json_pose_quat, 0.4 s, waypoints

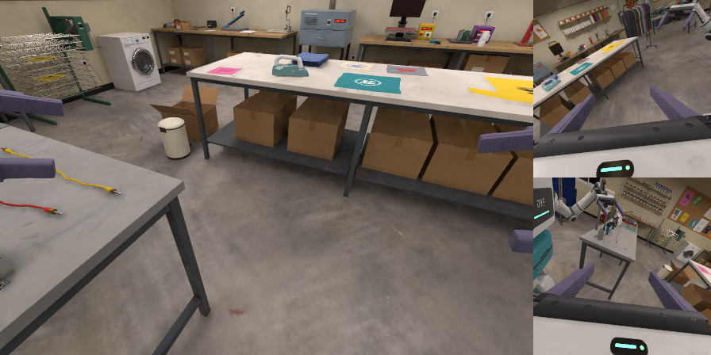R 384 -240 325, 30 90 -33, 94 -23 23, 128. L 436 328 338, 53 -78 -33, -85 -48 -21, 128. Base. Camera 157 6 489, 80 6 -60, 7 -100 0
{"right": {"position": [0.384, -0.240, 0.325], "rotation": [0.278, -0.597, -0.554, -0.509], "gripper": 0.128}, "left": {"position": [0.436, 0.328, 0.338], "rotation": [0.211, 0.672, -0.464, 0.537], "gripper": 0.128}, "base": [0.000, 0.000, 0.000]}

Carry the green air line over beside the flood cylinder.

{"right": {"rotation": [0.277, -0.598, -0.553, -0.510]}, "left": {"position": [0.427, 0.345, 0.322], "rotation": [0.187, 0.680, -0.498, 0.504], "gripper": 0.112}}
